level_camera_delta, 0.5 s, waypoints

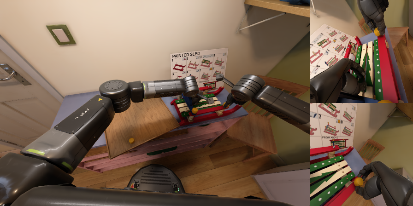R 394 443 350, -1 100 1, 79 0 62, 22, tips 14 28 124, 24 66 126, 6 64 124, -10 43 56, -22 42 51. L 236 499 400, 0 100 0, -74 0 -68, 15, tips 14 -33 124, 24 -62 126, 6 -62 125, -10 -40 66, -21 -39 60. Base. Head 3 49. Camera 579, 0 78 63, 100 0 0

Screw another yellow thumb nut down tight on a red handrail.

R502500502499423499509t500496499i500506500m500505500r500500500l500500500 L497518498500500500513t503513502i500500500m500500501r500500499l500500499 B500500500
